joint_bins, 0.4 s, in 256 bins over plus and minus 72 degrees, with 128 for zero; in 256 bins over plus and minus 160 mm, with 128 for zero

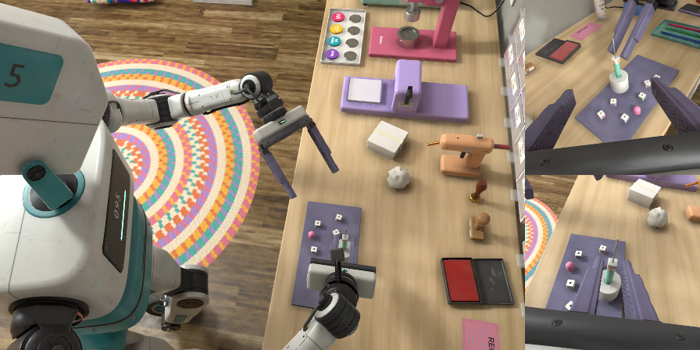R joints 42 21 -38 85 -104 65 -42, 563 15 117, 22 78 -58, 96 -27 0, 25. L joints 17 37 -6 108 -97 72 -41, 511 160 162, 40 -77 -50, -89 -46 0, 109. Torso joints 333. Base. Camera 426 -428 1111, -3 55 -84, 99 -9 -9

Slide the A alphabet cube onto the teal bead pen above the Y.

114 146 141 155 131 128 140 50 119 121 121 135 94 112 153 147 128 128 128 128
